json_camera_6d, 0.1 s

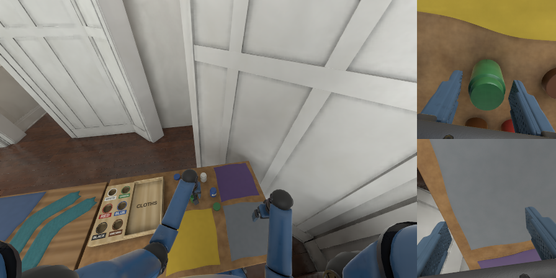R 277 390 687, 0 71 71, -100 2 -3, 94. L -90 342 830, 0 71 70, -99 11 -11, 60. Base. Camera 875, 0 -71 -71
{"right": {"position": [0.277, 0.390, 0.687], "rotation": [0.035, 0.705, -0.708, -0.999, 0.025, -0.025], "gripper": 0.094}, "left": {"position": [-0.090, 0.342, 0.830], "rotation": [0.160, 0.691, -0.705, -0.987, 0.113, -0.112], "gripper": 0.060}, "base": [0.000, 0.000, 0.000]}

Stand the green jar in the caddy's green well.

{"right": {"position": [0.277, 0.390, 0.687], "rotation": [0.035, 0.705, -0.709, -0.999, 0.025, -0.025], "gripper": 0.094}, "left": {"position": [-0.090, 0.344, 0.831], "rotation": [0.168, 0.689, -0.705, -0.986, 0.119, -0.119], "gripper": 0.060}, "base": [0.000, 0.000, 0.000]}
